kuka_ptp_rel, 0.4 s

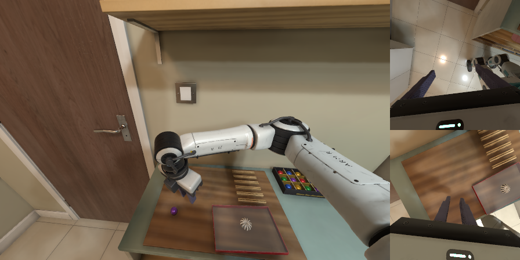R joints 87 25 -90 107 -101 100 -40, 431 -113 92, 11 -20 -97, -86 -51 1, 30. L joints 124 97 -100 131 -77 110 -143, 271 400 196, 0 0 -100, 0 -100 0, 128. Torso joints 336. Base. Head -21 30. Camera 154 -33 530, 81 -31 -50, -36 -93 0

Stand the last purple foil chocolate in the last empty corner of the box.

R: PTP_REL {A1 -1.52, A2 -9.94, A3 -2.71, A4 -8.71, A5 -2.26, A6 -1.94, A7 0.49}
L: PTP_REL {A1 -0.04, A2 -0.01, A3 -0.05, A4 0.12, A5 -0.05, A6 -0.08, A7 0.10}
